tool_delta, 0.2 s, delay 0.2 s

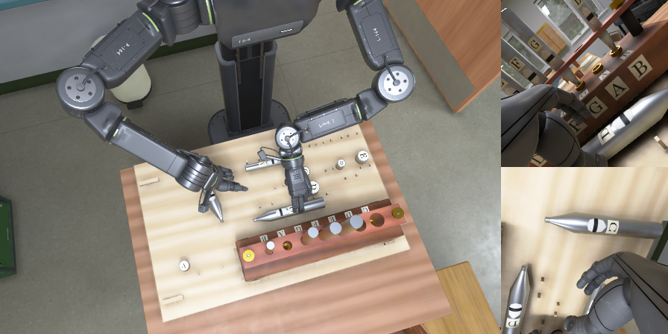R -37 998 289, 85 53 -4, -48 81 34, 35, tips 13 15 105, 20 63 106, 6 63 105, -8 34 55, -18 33 50. L 119 1059 267, 8 95 -31, -24 32 92, 47, tips 12 -10 105, 20 -69 106, 6 -70 105, -8 -33 55, -18 -32 50. Base. Camera 1133, -1 94 33, 100 1 0

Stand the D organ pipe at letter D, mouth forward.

R504539469470492471500t500500500i500500500r500500500l500500500 L500500500500500500501t500500500i500500500m500500500r500500500l500500500 B500500500
